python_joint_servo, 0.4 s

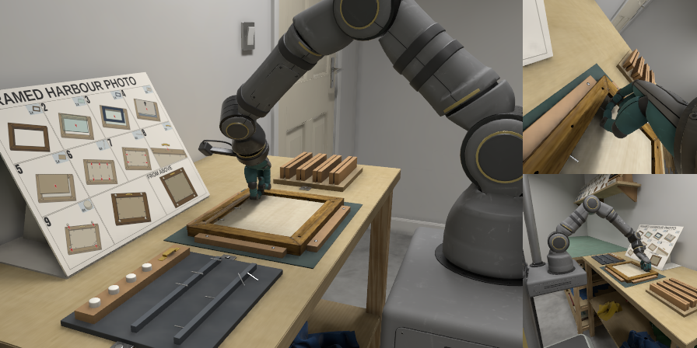R joints 2 38 -11 95 -41 49 107, 499 -190 13, -2 0 -100, 0 -100 0, 0, tips 15 34 91, 17 44 92, 5 38 54. Torso joints 539. Base. Camera 88 725 352, 39 -88 -27, -91 -40 0
arm.servo_j([0.043, 0.667, -0.192, 1.654, -0.713, 0.853, 1.862])
arm.gripper.move(0.000)
arm.move_thumb(0.015, 0.034, 0.091)
arm.move_index(0.017, 0.044, 0.092)
arm.move_middle(0.005, 0.038, 0.054)
torso.move(0.539)
base.move(0.000, 0.000, 0.000)

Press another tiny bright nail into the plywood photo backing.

arm.servo_j([0.037, 0.688, -0.192, 1.624, -0.712, 0.856, 1.871])
arm.move_thumb(0.016, 0.038, 0.088)
arm.move_index(0.017, 0.040, 0.089)
